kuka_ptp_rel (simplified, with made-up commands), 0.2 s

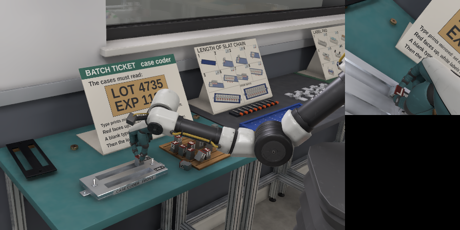R joints 33 2 68 -21 -74 41, 598 -306 47, -3 3 -100, 76 -65 -4, 4, tips 15 34 124, 16 62 125, 7 45 62, -10 43 56, -22 42 51. Torso joints 447. Base. Camera 335 744 637, 14 -91 -38, -98 -17 5

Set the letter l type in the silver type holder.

PTP_REL {A1 -1.16, A2 -0.25, A3 0.63, A4 -1.27, A5 1.45, A6 0.45}
GRIP(0.0)
